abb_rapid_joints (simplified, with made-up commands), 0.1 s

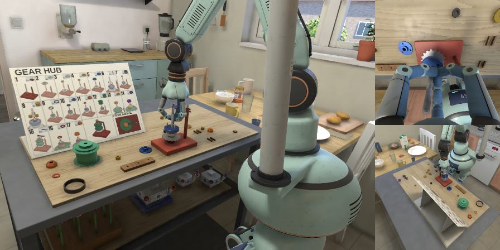R joints -17 12 129 -4 30 147, 331 109 116, 0 1 -100, -59 -81 -1, 0, tips 0 -7 132, 7 4 132, -7 4 131. Torso joints 264. Base. Camera -295 715 466, 62 -68 -39, -71 -70 8
MoveAbsJ [-17.1,12.3,129.1,-4.4,30.2,146.9], v10, fine, tool0;
g_MoveTo 0.0;
Set_thumb [0.0,-7.1,131.5];
Set_index [6.6,3.8,131.9];
Set_middle [-7.1,4.5,131.4];
Set_torso [263.5];
Set_base [0.0,0.0,0.0];

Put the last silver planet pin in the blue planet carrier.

MoveAbsJ [-17.2,13.0,129.4,-5.2,29.0,147.7], v40, fine, tool0;
Set_thumb [0.0,1.4,125.9];
Set_index [-7.4,-2.2,120.9];
Set_middle [4.3,-4.0,122.1];
Set_base [-0.1,0.1,0.0];
